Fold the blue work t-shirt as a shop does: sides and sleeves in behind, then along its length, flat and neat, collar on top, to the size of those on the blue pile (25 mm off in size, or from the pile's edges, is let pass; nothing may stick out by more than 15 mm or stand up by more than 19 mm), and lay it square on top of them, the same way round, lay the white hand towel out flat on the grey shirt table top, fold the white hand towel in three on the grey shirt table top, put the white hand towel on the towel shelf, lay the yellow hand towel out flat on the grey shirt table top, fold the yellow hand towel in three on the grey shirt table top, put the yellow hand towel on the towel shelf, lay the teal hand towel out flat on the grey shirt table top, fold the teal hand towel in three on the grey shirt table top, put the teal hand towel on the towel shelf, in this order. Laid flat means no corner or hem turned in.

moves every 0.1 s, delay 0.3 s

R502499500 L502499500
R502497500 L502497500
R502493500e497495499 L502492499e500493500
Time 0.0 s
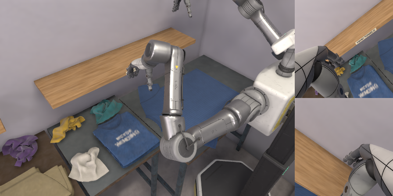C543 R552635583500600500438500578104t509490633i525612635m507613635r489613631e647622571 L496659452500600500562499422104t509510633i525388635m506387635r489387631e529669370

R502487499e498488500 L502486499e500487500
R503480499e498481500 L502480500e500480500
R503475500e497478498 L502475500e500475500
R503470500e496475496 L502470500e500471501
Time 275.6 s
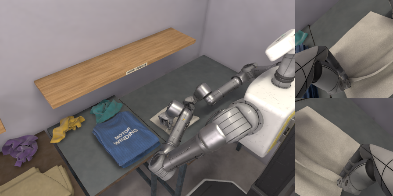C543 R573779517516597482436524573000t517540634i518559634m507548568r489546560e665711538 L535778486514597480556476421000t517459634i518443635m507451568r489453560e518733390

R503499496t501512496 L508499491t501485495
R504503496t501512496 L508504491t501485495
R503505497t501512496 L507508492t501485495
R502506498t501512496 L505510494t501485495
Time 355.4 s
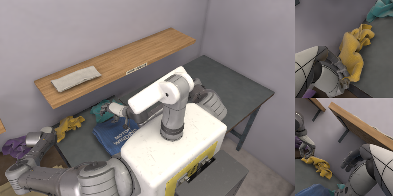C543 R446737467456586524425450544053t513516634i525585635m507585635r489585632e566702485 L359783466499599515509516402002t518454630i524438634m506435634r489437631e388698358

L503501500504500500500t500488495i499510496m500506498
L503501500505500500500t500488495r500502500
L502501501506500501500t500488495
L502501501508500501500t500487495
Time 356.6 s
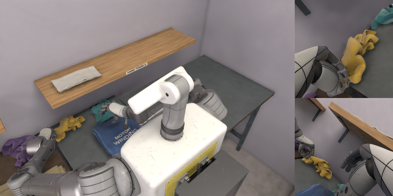C543 R446737467456586524425450544053t513516634i525585635m507585635r489585632e566702485 L359782467497594533508533406000t518455631i524439635m506437634r489441631e389704352

L504479488t501486494
L503486492t501486494i498512495m500507497r500501500
Lt501485494
L502498500t501485494
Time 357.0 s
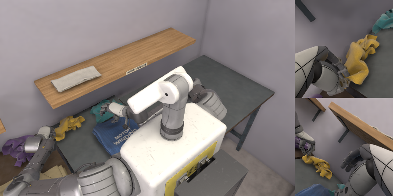C543 R446736467456586524425450544053t513516634i525585635m507585635r489585632e566702485 L360774464496594533508533406000t518454632i524438635m507437635r489442631e388706344

Lt501485494
Lt501485494i499513496
Lt501485494
L502498498t501485493
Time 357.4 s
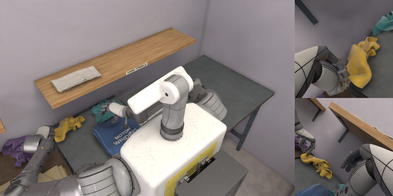C543 R446737467456586524425450544053t513516634i525585635m507585635r489585632e566702485 L360773463497594533508533406000t518454632i524438635m507437635r489443631e388706343

L503497497t501484493m499508497r500501500
L505495495500499500500t501484493i497512495
L507494493t501484493
L511493489501499500500t501484493
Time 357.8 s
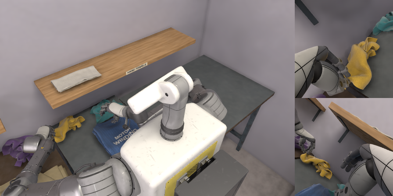C543 R446737467456586524425450544053t513516634i525585635m507585635r489585632e566702485 L360773463497594533508533406000t518455632i526440635m507438635r489443631e388706342

L514490487501499500500t501484493
L518487483501498500500t501484493
L520484480501498500500t501484493
L521482478502497500500t501484493
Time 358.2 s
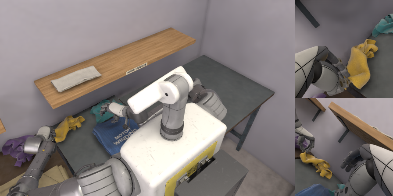C543 R446737467456586524425450544053t513516634i525585635m507585635r489585632e566702485 L364770459496594534510534406000t518455632i524440635m506440635r489444631e390710335

L522479479502497500500t501484494
L523477480501497500500t501484494
L524476480501497500500t501483493i498513495
L524476479502497500500t501483493r500501500
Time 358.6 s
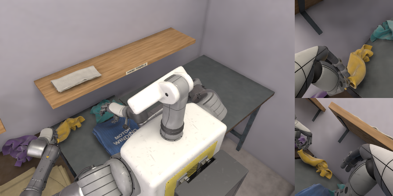C543 R446737467456586524425450544053t513516634i525585635m507585635r489585632e566702485 L372763451494593536514536408000t518455632i524440635m506440635r489444631e394716323

L523475479501496500500t501483493
L523473481501496500500t501483493
L524471482501495500500t501483493e506503486
L524469484501495500500t501483493e504502489
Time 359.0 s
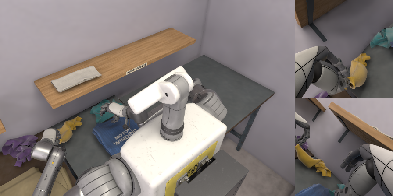C543 R446737467456586524425450544053t513516634i525585635m507585635r489585632e566702485 L381753442492593537518538409000t518454632i525439635m506440635r489445631e398720313

L522468485501495500500t501483493e503502493
L521468487500496500500t501483493e502502497
L519468489500496500500t501483493e501500501
L518467492501496500500t501483493e499499505
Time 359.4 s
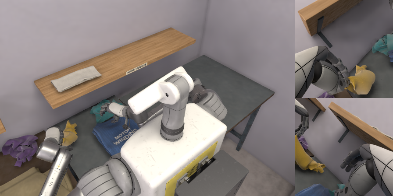C543 R446737467456586524425450544053t513516634i525585635m507585635r489585632e566702485 L389741436489592538525539411000t518454633i525439636m506440635r489445631e401722307

L515467494501495500500t501483493e496498509
L512465496500496500500t501483493
L509465499500497500500t501483493
L507465500500497500500t501483493
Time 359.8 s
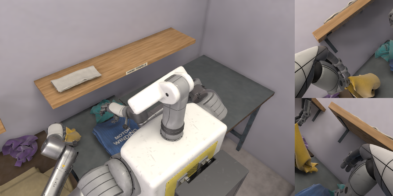C543 R446737467456586524425450544053t513516634i525585635m507585635r489585632e566702485 L396727432487591538530541414000t518454633i525439636m506440635r489445631e401722308

L507464499500497500500t501483493m500507498
L508462499500497500500t501483493
L507462499500498501500t501483492m500507497
L507462500500498501500t501482493i498514495r500501500
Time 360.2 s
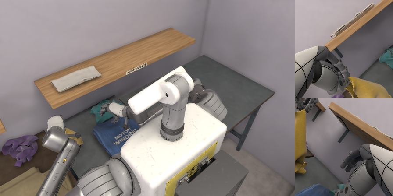C543 R446737467456586524425450544053t513516634i525585635m507585635r489585632e566702485 L399713432485591538534541415000t518454633i525439636m506440635r489445631e397719314

L507462501500497500500t501482493
L508461502500497500500t501482493
L507461502500497500500t502482492i497514494m500507497
L507461501t502482492i497515494m500508497r500501500
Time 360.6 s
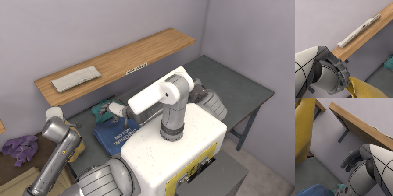C543 R446737467456586524425450544053t513516634i525585635m507585635r489585632e566702485 L401698432483591538537541417000t518454633i525440636m506440635r489446631e391713324

L506462501500498500500t502482492e494485534
L505465501500498500500t502482492e504498541
L505470500500498500500t502481492e511505544
L504476500500498501500t502481492e509502535
